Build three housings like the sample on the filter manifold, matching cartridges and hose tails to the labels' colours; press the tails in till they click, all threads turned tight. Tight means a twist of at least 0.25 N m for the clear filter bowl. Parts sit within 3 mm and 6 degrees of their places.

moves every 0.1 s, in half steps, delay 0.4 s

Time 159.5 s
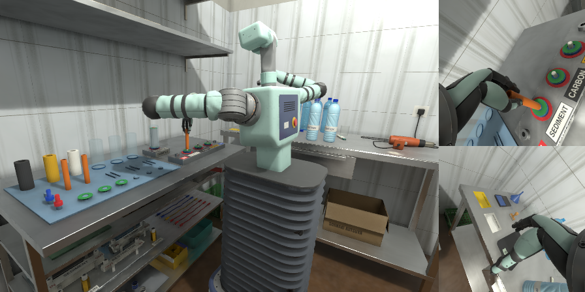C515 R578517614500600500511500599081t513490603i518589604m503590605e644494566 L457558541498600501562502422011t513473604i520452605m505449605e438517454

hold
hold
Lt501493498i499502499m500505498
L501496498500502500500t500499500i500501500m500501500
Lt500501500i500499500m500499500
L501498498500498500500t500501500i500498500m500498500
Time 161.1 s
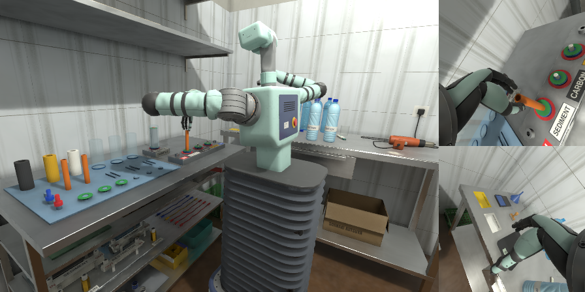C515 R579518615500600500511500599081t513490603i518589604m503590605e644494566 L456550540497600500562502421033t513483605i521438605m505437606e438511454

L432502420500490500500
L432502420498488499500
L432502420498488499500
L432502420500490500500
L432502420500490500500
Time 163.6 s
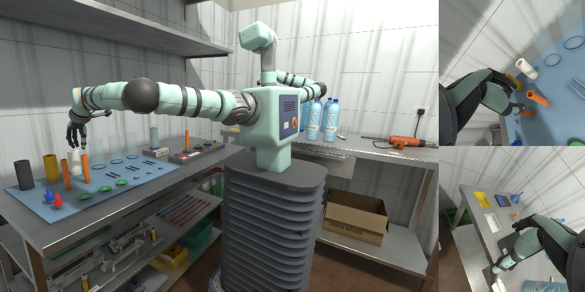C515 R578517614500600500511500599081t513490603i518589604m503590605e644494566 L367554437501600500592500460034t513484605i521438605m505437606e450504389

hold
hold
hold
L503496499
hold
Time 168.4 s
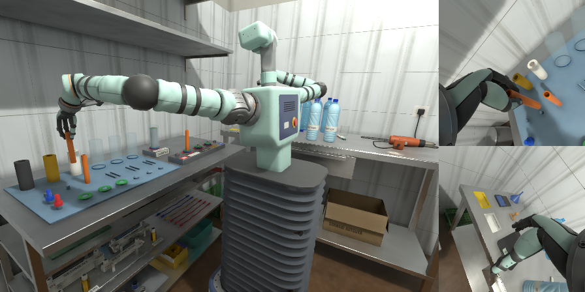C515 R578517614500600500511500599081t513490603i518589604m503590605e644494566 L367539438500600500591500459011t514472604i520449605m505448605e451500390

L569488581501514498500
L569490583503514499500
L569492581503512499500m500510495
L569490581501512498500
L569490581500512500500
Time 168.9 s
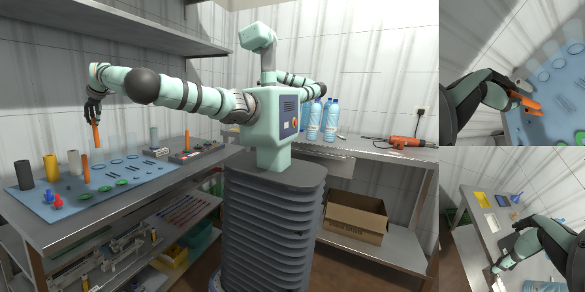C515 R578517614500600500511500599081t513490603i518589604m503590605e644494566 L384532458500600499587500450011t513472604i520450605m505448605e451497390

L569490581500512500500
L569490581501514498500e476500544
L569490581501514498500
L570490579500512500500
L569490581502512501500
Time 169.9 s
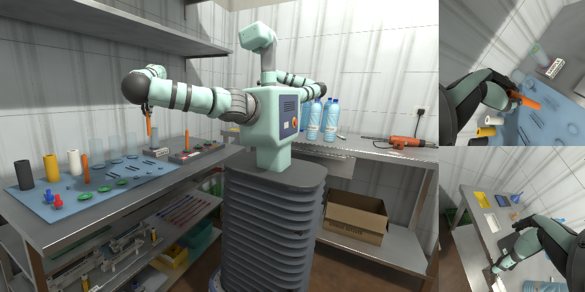C515 R578517614500600500511500599081t513490603i518589604m503590605e644494566 L421528503500600500572500431011t513472604i520450605m506448605e439499414

L568490578503512499500
L568490578502514501500
L568490578502514501500
L565492575503512499500
L562498569501510498500
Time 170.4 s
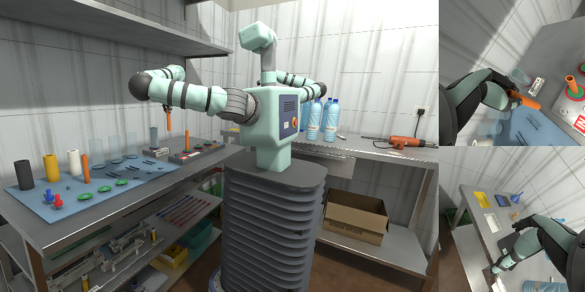C515 R578517614500600500511500599081t513490603i518589604m503590605e644494566 L439526526500600499564500423011t513472604i520450605m506448605e436497437

L557516564500510500500
L553538558502510501500
L548558554503510499500
L545568551503508499500e519556556
L541574546502508501500
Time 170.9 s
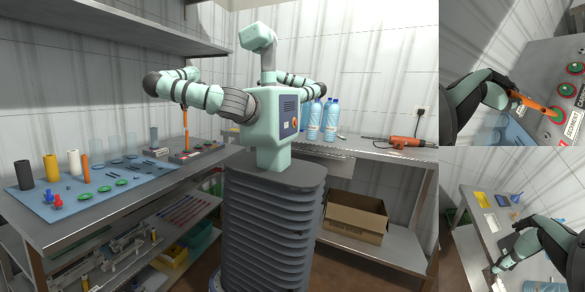C515 R579517615500600500511500599081t513490603i518589604m503590605e644494566 L457527547500600499555499417011t513472604i520450605m506448605e441496459

L535570539502508501500
L524556526
L513542510
L506520501t501485495i499507498m499509497
Lt500488496i499506498m499507497
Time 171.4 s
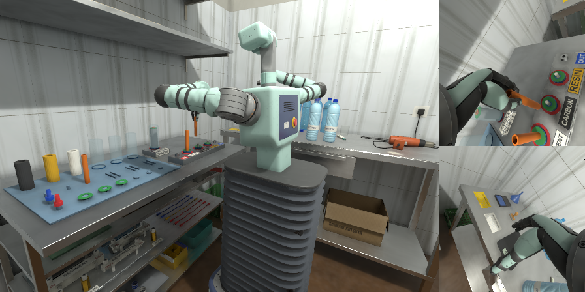C515 R578517615500600500511500599081t513490603i518589604m503590605e644495566 L468546561500600499548499412011t513472604i520450605m506448605e446508474

hold
hold
hold
hold
L499498497
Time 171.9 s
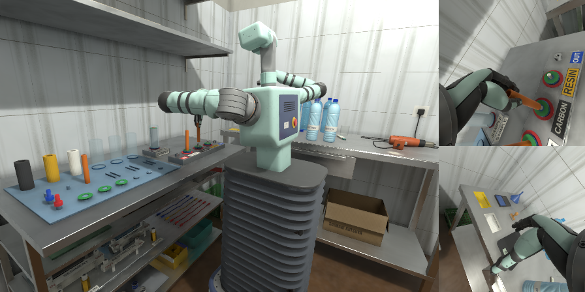C515 R578517614500600500511500599081t513490603i518589604m503590605e644494566 L470552563500600500548500412011t513472604i520450605m505448605e447512476

L497498497
hold
L500496496
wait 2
L502502496502500501500
L504508495505500502500
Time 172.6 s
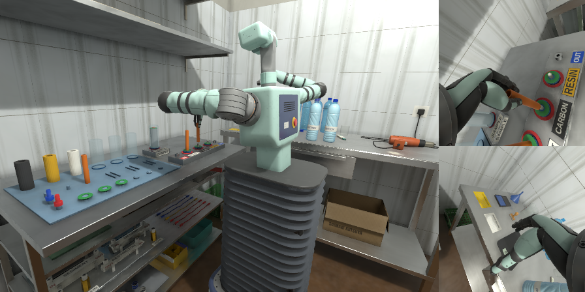C515 R578517614500600500511500599081t513490603i518589604m503590605e644494566 L470552563500600500548500412011t513472604i520450605m505448605e447512475

L503510493
L502508495
L502504496
hold
hold
hold
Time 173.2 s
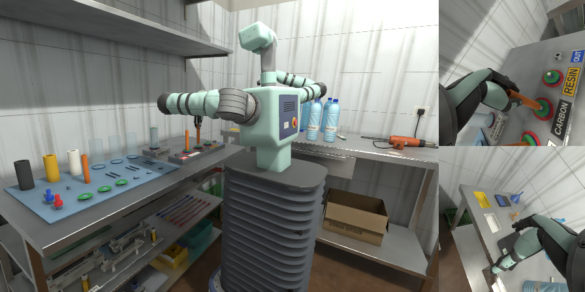C515 R578517614500600500511500599081t513490603i518589604m503590605e644495566 L470554563499600502548503412011t513472604i520450605m505448605e447514475

L501510498501500503500
L501522498500500504500
L500518496
L500510496501500498500
hold
L499500497
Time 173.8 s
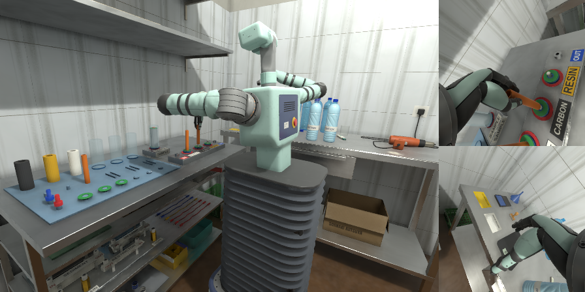C515 R579517614500600500511500599081t513490603i518589604m503590605e644495566 L470556563497600502548503412011t513472604i520450605m505448605e447516475

hold
hold
L502496496500502500500t500491497i499504498m500506497
Lt500497499i500501499m500502499
Lt500501500i500499500m500499500
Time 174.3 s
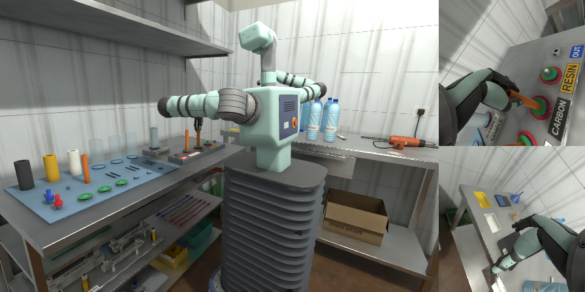C515 R578517614500600500511500599081t513490603i518589604m503590605e644494566 L470559563498600502548503412011t513472604i520450605m505448605e447517475

L501496498500498500500t500501500i500499500m500498500
Lt500501500i500498500m500498500
L501494498500502500500t500502500i500498500m500498500
L500476496t500506500i500494500m500494500
L500458496t500509500i500490500m500492500
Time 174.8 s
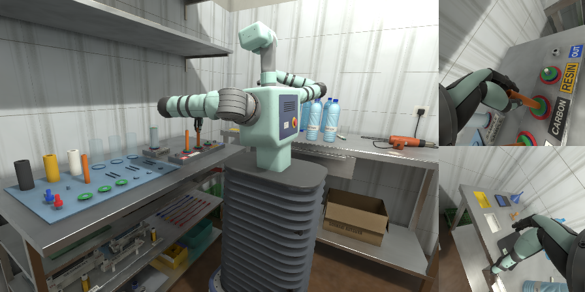C515 R578517614500600500511500599081t513490603i518589604m503590605e644495566 L470559563498600502547503412014t513474604i520449605m505447605e447517475

L498450495
L492450488500498500500
L477462468500496500500m501498500
L459474449500494500500
L441488430500492500500
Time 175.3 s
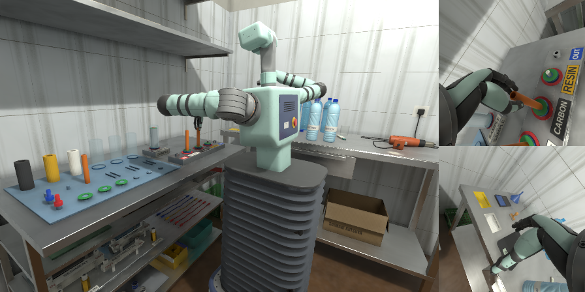C515 R578517614500600500511500599081t513490603i518589604m503590605e644494566 L470553563498600502547503412028t513481604i520441605m505440605e446513474

L433498418500490500500
L429504414498488499500
L429504414498488499500
L430502415498490499500
L430502415498490499500
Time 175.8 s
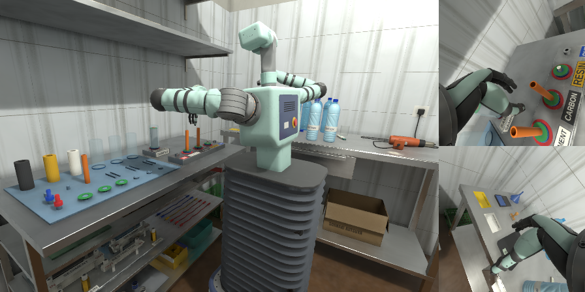C515 R578518615500600500511500599081t513490603i518589604m503590605e644495566 L460547551498600502551503414034t513484604i520437605m506437605e439510459

L430504417500488500500
L428504416500488500500
L429504414498490499500
L430504415498490499500
L430502415498488499500
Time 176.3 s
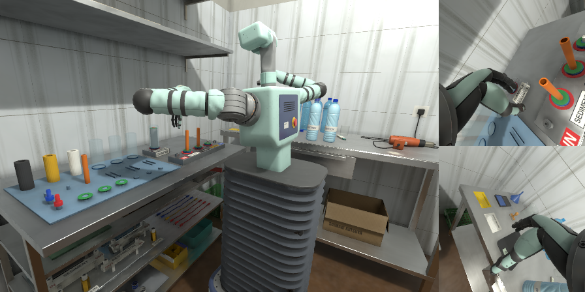C515 R579517614500600500511500599081t513490603i518589604m503590605e644495566 L440548528498600502560502420034t513484604i520437605m506437605e435510433

L429504414498488499500
L430504417499490502500
L431504417499490502500
L430502417500488500500
L430502417498488499500
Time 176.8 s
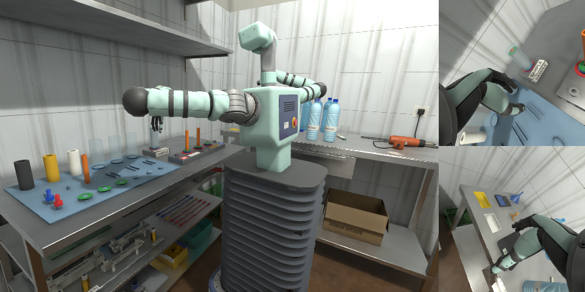C515 R578517614500600500511500599081t513490603i518589604m503590605e644495566 L421550504499600501568501427034t513484604i520437605m506437605e439508410

L430504415498488499500
L430504417500490500500
L430502417500490500500
L430502415499488502500
L430502415499488502500
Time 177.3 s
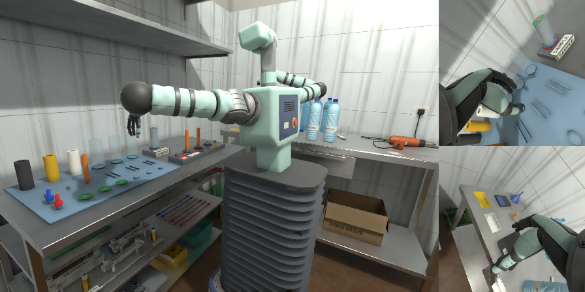C515 R578517614500600500511500599081t513490603i518589604m503590605e644495566 L401551482500600500575501434034t513484604i520437605m506437605e446504396

L433504418498490499500
L435506424498490499500
L443510431499490502500
L460516452499492502500
L479518473
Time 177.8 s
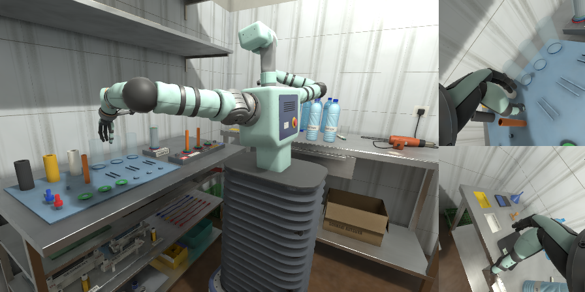C515 R578517614500600500511500599081t513490603i518589604m503590605e644495566 L381553459500600501582500442034t513484604i520437605m506437605e450503390

L492512488
hold
hold
hold
hold
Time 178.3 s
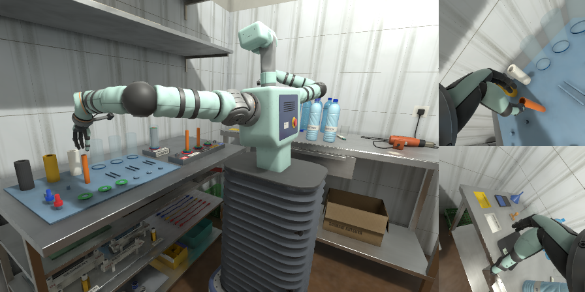C515 R578517614500600500511500599081t513490603i518589604m503590605e644495566 L370557445500600500585500447034t513484604i520437605m506437605e449506391

hold
L504496502
hold
hold
hold
L503512499
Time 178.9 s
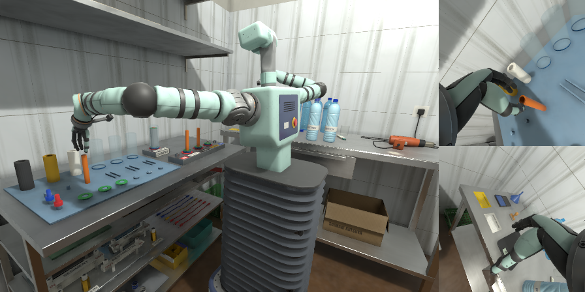C515 R578517614500600500511500599081t513490603i518589604m503590605e644494566 L370558445500600500585500447034t513484604i520437605m506437605e449506391

L503528499
L502534501
L502534501
L503528499
L503518499
L503508499
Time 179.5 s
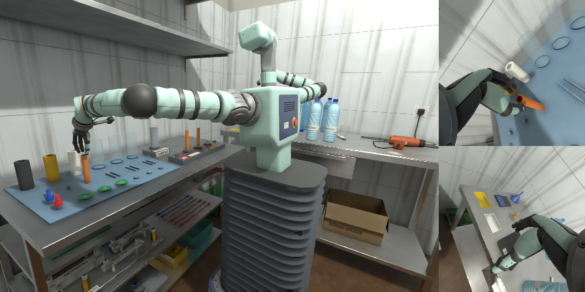C515 R578517614500600500511500599081t513490603i518589604m503590605e644494566 L370562445500600500585500447034t513484604i520437605m506437605e449508391

hold
hold
Lt500497500i500502500m500503500
Lt500495500i500504500m500505500
hold
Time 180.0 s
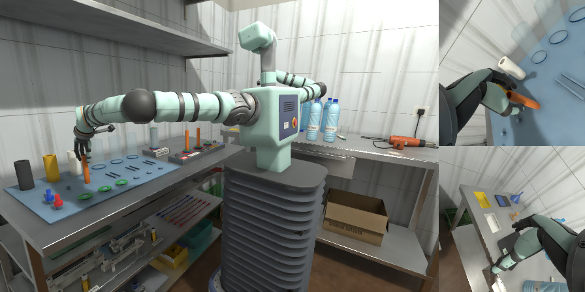C515 R578517614500600500511500599081t513490603i518589604m503590605e644494566 L370568446500600500585500447034t513484604i520437605m506437605e449510391

Lt500496500i500504500m500505500
Lt500496500i500503500m500505500
Li500503500m500505500
Lt500497500i500503500m500505500
Lt500497500i500503500m500505500
Lt500497500i500503500m500505500
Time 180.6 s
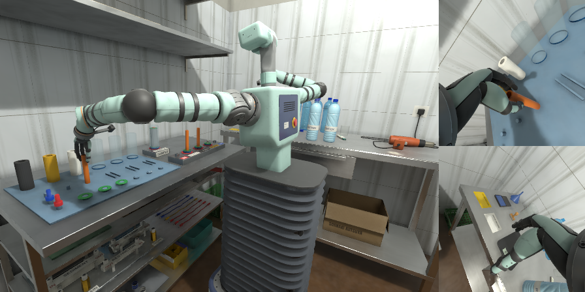C515 R578517614500600500511500599081t513490603i518589604m503590605e644494566 L370568446500600500585500447023t513478604i520442605m506444605e449510391

Lt500501500i500503501m499500500
Li500504501
Li500504500m500499499
Lt500498499i499501499m500502499
Lt500490498i499503498m500506498
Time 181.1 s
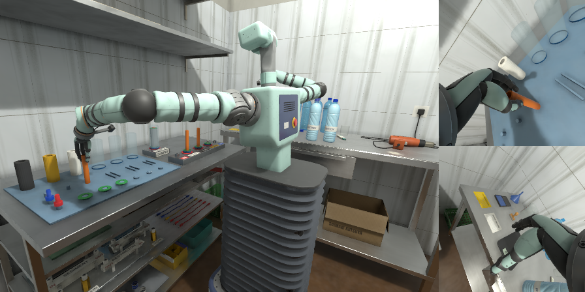C515 R578517614500600500511500599081t513490603i518589604m503590605e644494566 L370568446500600500585500447016t513476605i520447605m506449606e449510391

Lt501483495i499506498m500509497
Lt502480493i499508497m500510495
Lm499511495
Lt501485495i499506498m499510496
Lt500489497i499504499m499508497
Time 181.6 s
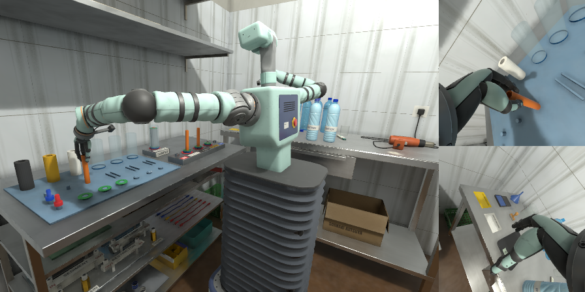C515 R578517614500600500511500599081t513490603i518589604m503590605e644494566 L370568446500600500585500447012t513474604i520451604m505449605e449510391

hold
hold
L501480498t500488496
L501462498
L503444499
L503428499e503468499
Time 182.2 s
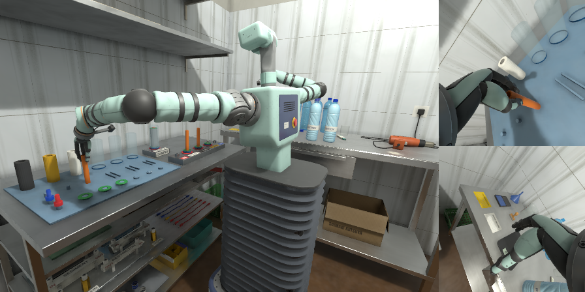C515 R578517614500600500511500599081t513490603i518589604m503590605e644494566 L370568446500600500585500447011t514474604i520452605m505449605e449510391

L503412499
L503398499
L502396501
L502400501
L503414499
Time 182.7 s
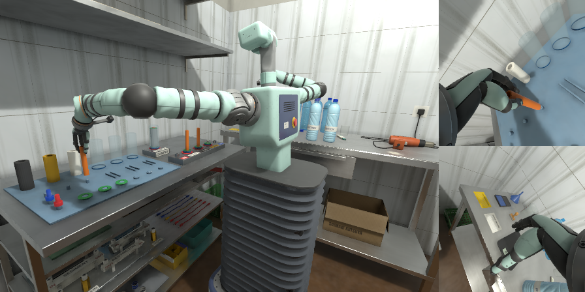C515 R578517614500600500511500599081t513490603i518589604m503590605e644494566 L370555445500600500585500447011t514473604i520452605m505449605e450503391

L503434499t499488496
L503462499
hold
L501496498
hold
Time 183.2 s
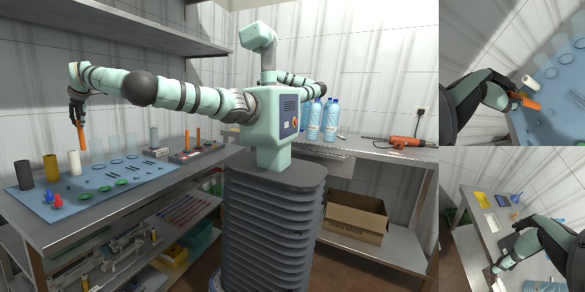C515 R578517614500600500511500599081t513490603i518589604m503590605e644494566 L370530445500600500585500447011t514473604i520452605m505449605e449497393

B500501499
B500507490
B501519473
B502531456
B503540444
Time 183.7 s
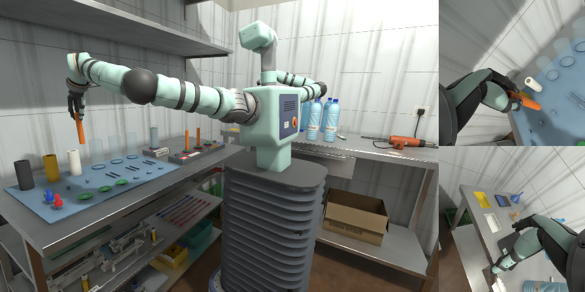C515 R578517614500600500511500599081t513490603i518589604m503590605e644494566 L370527446500600500585500447011t513473604i520452605m505449605e449497393

B504543440
B504540444
B502533454
B501521470
B501508487
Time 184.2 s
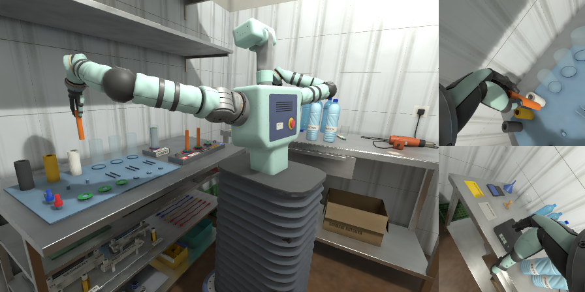C515 R590517596500600500527500596081t513490603i518589604m503590605e647494538 L356527464500600500575500434011t513473604i520452605m505449605e426497400

hold
hold
hold
hold
Lt498488497m500509496
